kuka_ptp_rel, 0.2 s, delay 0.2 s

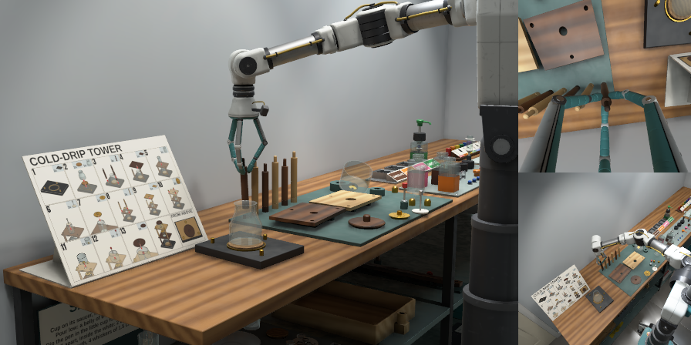R joints 82 25 -101 58 91 -74 -6, 720 -227 151, 0 0 -100, 76 64 0, 14, tips 0 -10 198, 13 8 199, -12 7 199. Torso joints 533. Base. Camera -185 1524 518, 43 -88 -19, -90 -44 0

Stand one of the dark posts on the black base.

PTP_REL {A1 0.59, A2 1.37, A3 -0.10, A4 3.12, A5 -0.32, A6 -0.24, A7 1.74}
GRIP(0.0)
